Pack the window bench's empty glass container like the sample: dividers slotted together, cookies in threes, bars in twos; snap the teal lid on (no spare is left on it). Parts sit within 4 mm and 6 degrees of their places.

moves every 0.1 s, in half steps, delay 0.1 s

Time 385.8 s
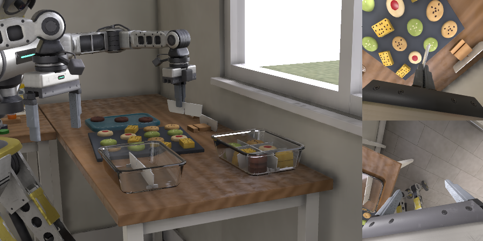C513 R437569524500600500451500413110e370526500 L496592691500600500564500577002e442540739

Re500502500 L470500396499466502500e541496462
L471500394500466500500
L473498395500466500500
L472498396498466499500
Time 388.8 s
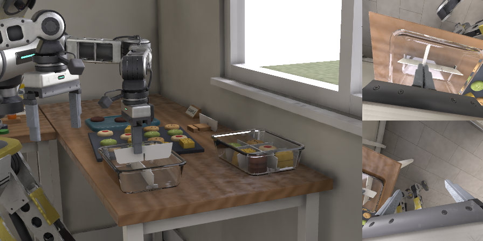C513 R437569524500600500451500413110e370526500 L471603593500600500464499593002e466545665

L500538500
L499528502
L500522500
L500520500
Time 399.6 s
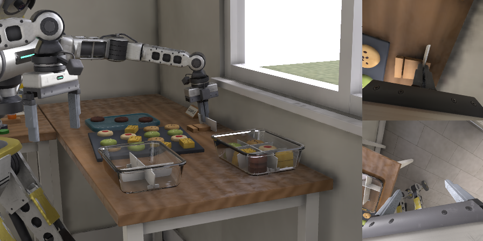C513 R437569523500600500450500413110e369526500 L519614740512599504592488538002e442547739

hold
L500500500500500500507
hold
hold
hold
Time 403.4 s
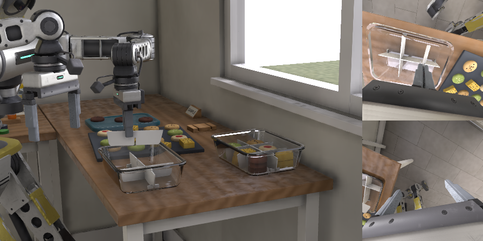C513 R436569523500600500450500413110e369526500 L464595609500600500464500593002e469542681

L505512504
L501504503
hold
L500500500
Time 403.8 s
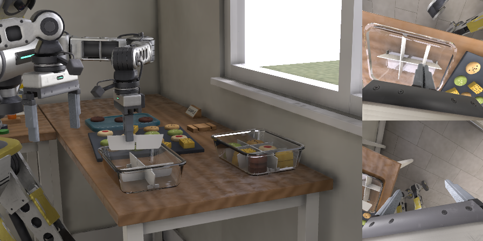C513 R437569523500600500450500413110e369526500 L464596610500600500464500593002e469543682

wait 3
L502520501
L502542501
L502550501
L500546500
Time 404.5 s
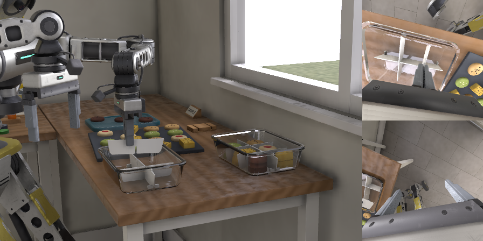C513 R437569523500600500450500413110e369526500 L464602610500600500464500593002e468546682

L500536500
L500526500
L500520500
L500526500
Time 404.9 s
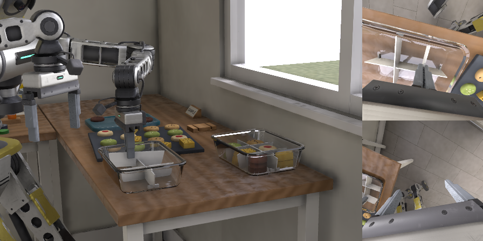C513 R436569523501600500450500413110e369526500 L464608610501600500464500593003e468549682

L499534502
L501536503
L499526502
hold
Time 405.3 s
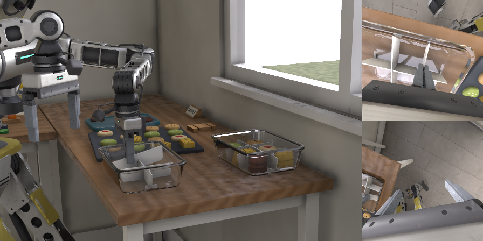C513 R436569524501600500450500413110e369526500 L464612610501600500464500593003e468551682

hold
L500500500
L500484500501500503500
L500466500
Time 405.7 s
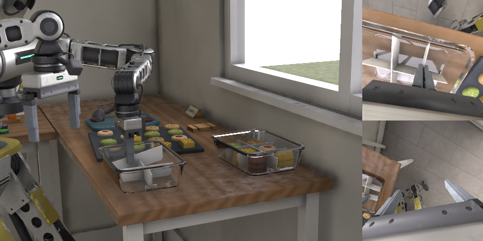C513 R437569523500600500450500413110e369526500 L464611610500600500464500593003e468551682

L500456500e504470501
L500456500500498500500
L500458500
L499458497
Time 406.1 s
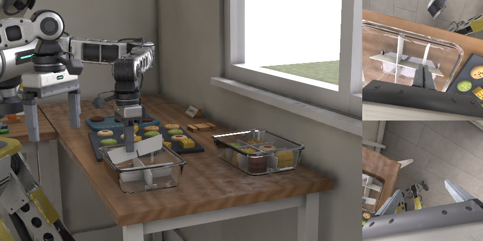C513 R437569523500600500450500413110e369526500 L464601610499600500464500593003e468545682

L497464497
L500486500
L505508504
L505512504
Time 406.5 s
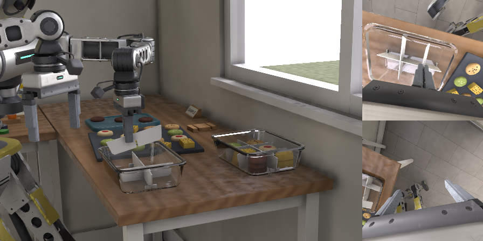C513 R436569523500600500450500413110e369526500 L464598610499600500464500593003e469544682

hold
hold
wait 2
L500504500497500507500
L500506500494500515500
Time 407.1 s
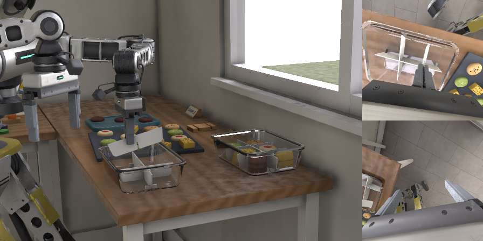C513 R436569523500600500450500413110e369526500 L464598610499600500464500593003e468545682

L502508501493500519500
L500508500493502519500
L500508500493502519500
L500508500493500517500
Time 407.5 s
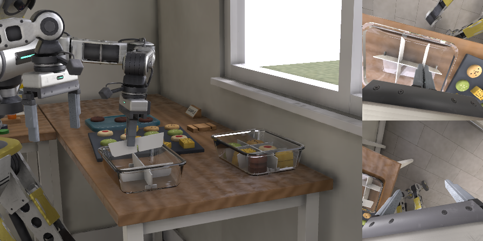C513 R437569523500600500450500413110e369526500 L465600610485599495464500593003e468548685

hold
L500500500499500504500
L500500500
hold
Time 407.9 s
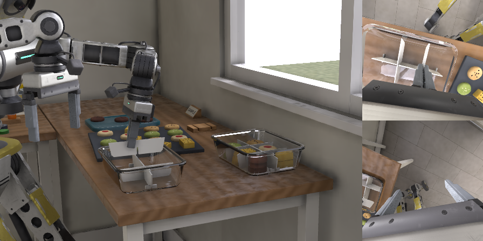C513 R436569523500600500450500413110e369526500 L465601610479597492464500593003e468550686

hold
hold
L500512500
L500526500499500497500
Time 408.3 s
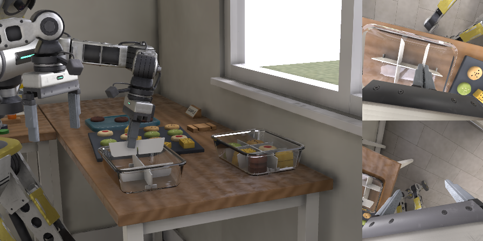C513 R436569523500600500450500413110e369526500 L465602610479597492464500593003e468550686

L500532500
L502530501
L502528501
L500524500
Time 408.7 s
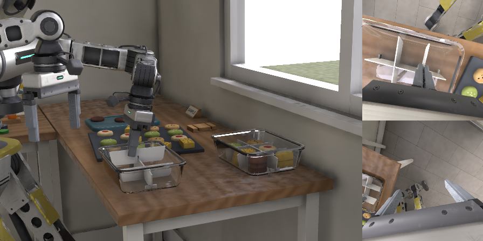C513 R437569523500600500450500413110e369526500 L465608610480598492464500593003e467554686

L498520499
L496520499
L494520498
L495518496
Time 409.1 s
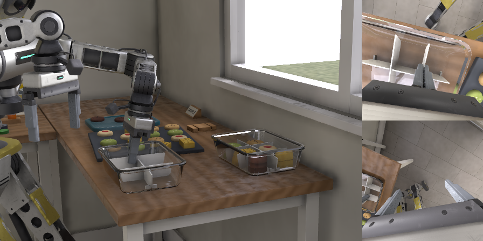C513 R437569523500600500450500413110e369526500 L464613610480598492464500593003e467556686

L496510499
L500504500
hold
R500500500
L499502502500500500513
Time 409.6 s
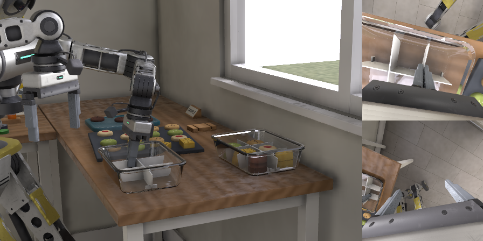C513 R436569523500600500450500413110e369526500 L464614610480598492464501593003e467556686

hold
L500502500
hold
L500496500
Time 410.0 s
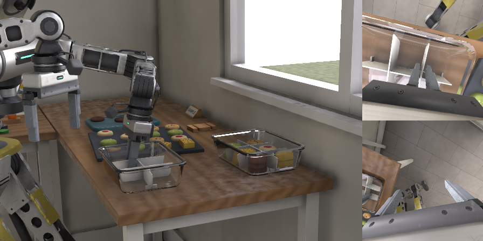C513 R436569523500600500450500413110e369526500 L464614610480598492464501593016e467557686

L500474500e504480500
L499446502
L501422513
L501416530500500500540
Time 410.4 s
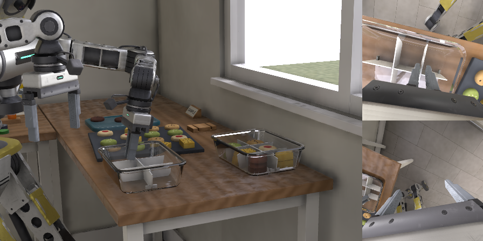C513 R436569523500600500450500413110e369526500 L464604611480598492464501593016e468551687

L500440560501508496540
L500472586503516493527
L500490603501518492500
L500498610501518492500
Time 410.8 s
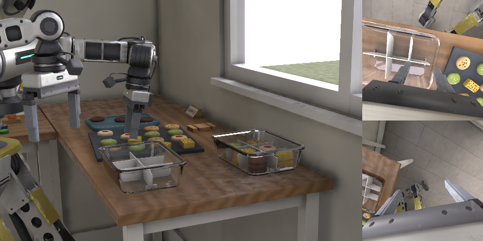C513 R436569523500600500450500413110e369526500 L464595628484599494473502596060e465547703

L501502612504518491500e462486601
L501502610504516491500
L500500610503516493500
L499502611503516493500
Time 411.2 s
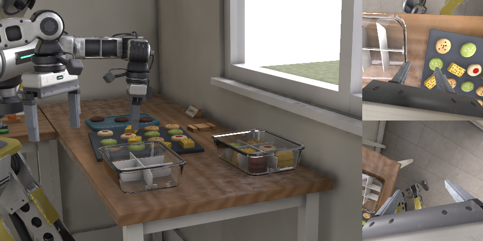C513 R436569523500600500450500413110e369526500 L464596652491600497485502599060e455544724

L501502612504516491500
L501500610504518491500
L501500610504518491500
L500500610501516492500
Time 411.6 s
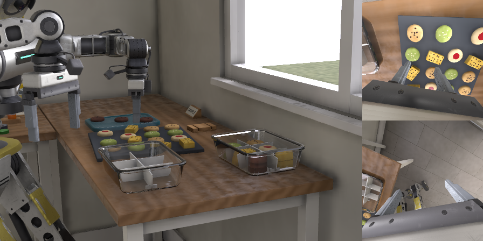C513 R436569523500600500450500413110e369526500 L464596676498600500498500600060e437543743

L500500610501516496500
L497500611503516499500
L499500611500516500500
L499500611500518500500
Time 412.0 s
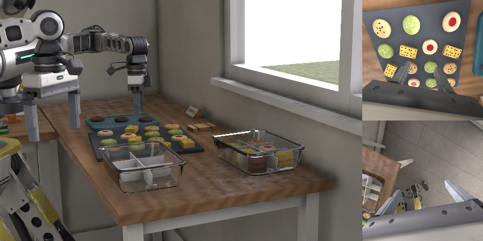C513 R436569523500600500450500413110e369526500 L464596700500600500510501599060e415539753

L497502611502518501500
L498500609502518501500e430492513
L498500609500518500500e437498507
L498500609500516500500
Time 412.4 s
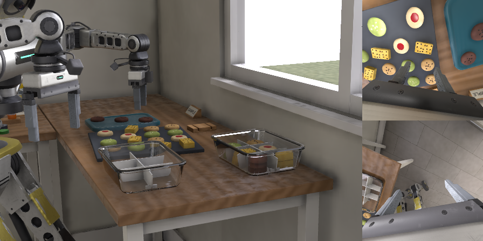C513 R436569523500600500450500413110e369526500 L463596724500600499523501597060e399537756

L497502611502516501500
L500502610503518499500
L500510608501518498500
L498520603500518500500
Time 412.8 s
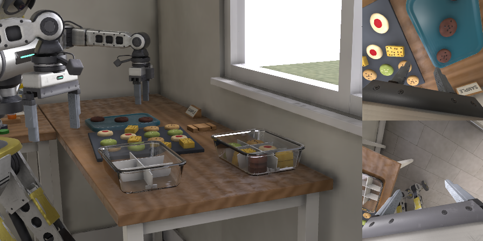C513 R436569523500600500450500413110e369526500 L463597748500600500535500594060e392536756

L497534585
L499542562
L505536532
L507526509
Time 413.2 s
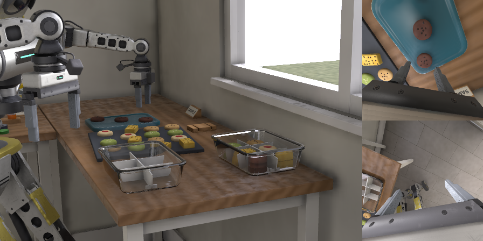C513 R436569523500600500450500413110e369526500 L463604762499600499539501592060e392535756

Le502508501
L503504499
hold
hold
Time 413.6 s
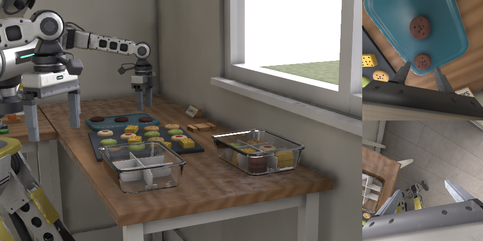C513 R436569523500600500450500413110e369526500 L463606762499600500539500592060e393536756

hold
L503522499501502498500
L503544499
L503550499
L500542500
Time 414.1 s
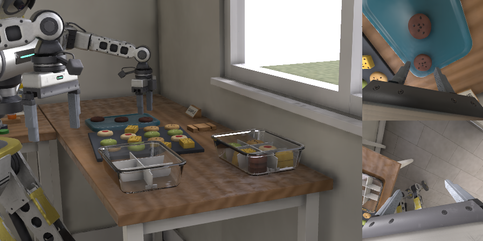C513 R436569523500600500450500413110e369526500 L464612762500600500540500592060e395537756

L500526500
hold
hold
L500498500500500500497
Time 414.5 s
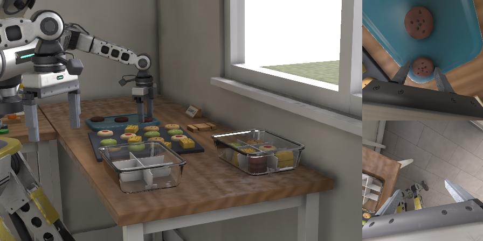C513 R436569523500600500450500413110e369526500 L464617762500600500540500592060e396537756

L500500500500500500496
hold
L500500500500500500497
hold
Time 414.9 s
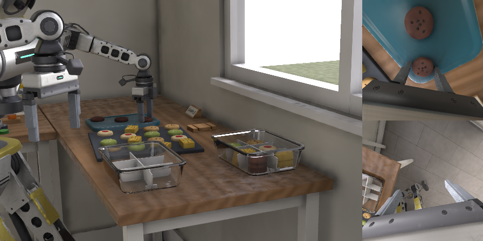C513 R436569523500600500450500413110e369526500 L464617762500600500540500592054e396537756

L500500500500500500497
hold
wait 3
L500468500
L499436497
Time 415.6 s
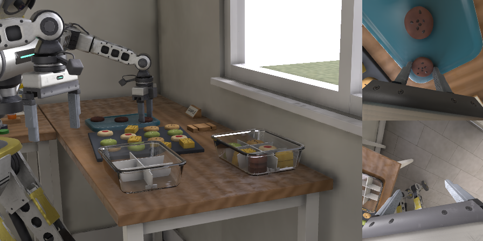C513 R437569524500600500450500413110e369526500 L464614762500600500540500592053e395537756

L500412485
L502410468
L502434436e496506500
L501466406
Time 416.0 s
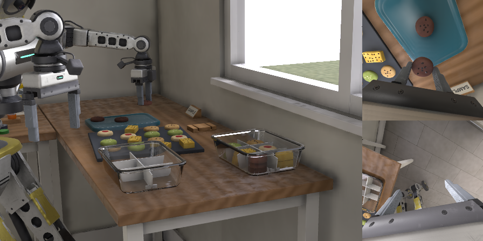C513 R436569523500600500450500413110e369526500 L464597754500600500540500592053e392536756

L502488391500502500500
L501498389
L504502387
L502502387
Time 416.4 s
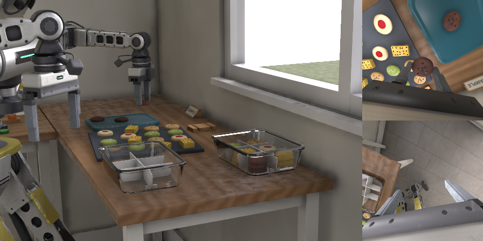C513 R436569523500600500450500413110e369526500 L464596730501600501541499591053e397536756

L501500389497502501500
L501500389
L501500389
L501500389
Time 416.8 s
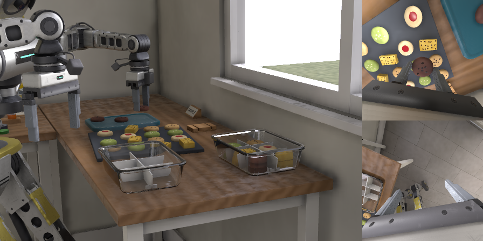C513 R436569523500600500450500413110e369526500 L465596706500600500542500591053e411538754

L503500389
L503500389500502500500
L502500387e602514450
L502500387e599510440
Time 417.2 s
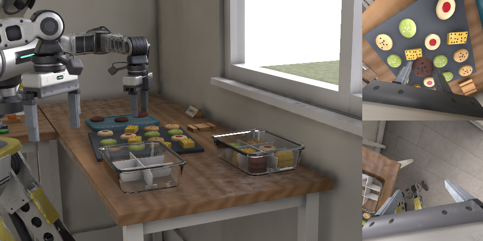C513 R436569523500600500450500413110e369526500 L465596682500600501543499590053e432542746

L503500389500500500500e599504425
L503500389503500499500e595508413
L503500389503502499500e586506407
L501500389503502499500e577506399
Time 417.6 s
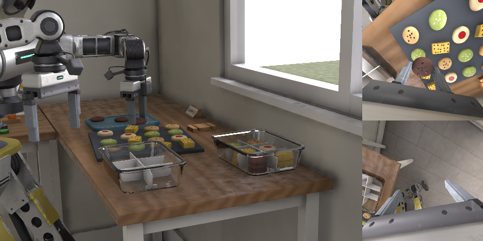C513 R437569523500600500450500413110e369526500 L466596657501600502543498590053e453543727

L500500390e565506390
L501498389503502497500
L501500389
L503500389501502498500
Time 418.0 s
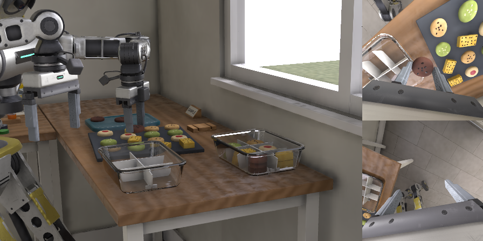C513 R436569523500600500450500413110e369526500 L466596633502600505544494590053e466544703

L503500389503500499500
L503500389503500497500
L501500389503502497500e502492387
L500500390e492490385
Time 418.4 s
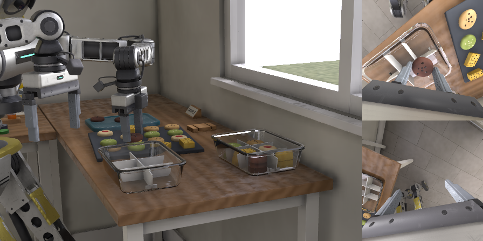C513 R436569523500600500450500413110e369526500 L466596609503600508544491589053e468544677

L503500389503502497500e481494385
L504502392e472494386
L503506406501502498500e469498406
L502510425e469500425
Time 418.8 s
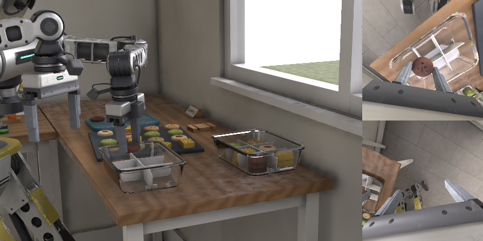C513 R436569523500600500450500413110e369526500 L467596587504599511545488589053e463543653

L506518457
L510520485
L508512501
hold
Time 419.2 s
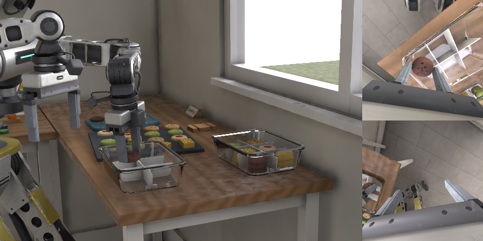C513 R437569523500600500450500413110e369526500 L468600581505599510545489589053e460544647

hold
hold
hold
L502520501
L504540501
